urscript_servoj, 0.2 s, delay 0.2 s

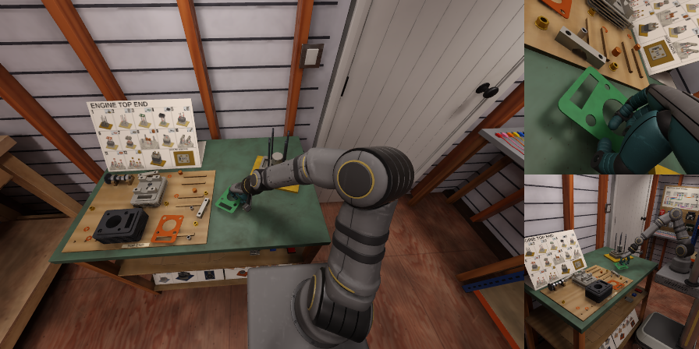R joints 22 26 48 124 7 7 -40, 422 217 34, 0 0 -100, 62 79 -1, 6, tips 15 25 91, 15 51 92, 6 37 56. Torso joints 488. Base. Camera 17 154 656, 65 -4 -76, -6 -100 0
servoj([0.3788, 0.4519, 0.8349, 2.1605, 0.1173, 0.1153, -0.7069])
rq_move(235)
set_thumb([0.015, 0.025, 0.091])
set_index([0.015, 0.051, 0.092])
set_middle([0.006, 0.037, 0.056])
set_torso([0.488])
set_base([0.000, 0.000, 0.0000])

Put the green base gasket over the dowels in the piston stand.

servoj([0.3494, 0.0998, 0.7179, 2.0778, 0.1611, 0.3634, -0.3371])
rq_move(243)
set_thumb([0.015, 0.026, 0.090])
set_index([0.015, 0.048, 0.091])
set_middle([0.006, 0.037, 0.055])
